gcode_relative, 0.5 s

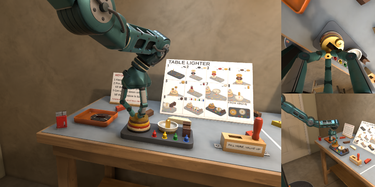R 554 -78 90, 2 -7 -100, 34 -94 7, 16, tips 0 -16 152, 14 8 151, -15 9 151. Base. Camera 26 -308 300, 90 38 -24, 39 -92 4

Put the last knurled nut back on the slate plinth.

G91 G1 X-0.5 Y-0.6 Z-0.1 A0.2 B0.3 C-61.5 S1.6
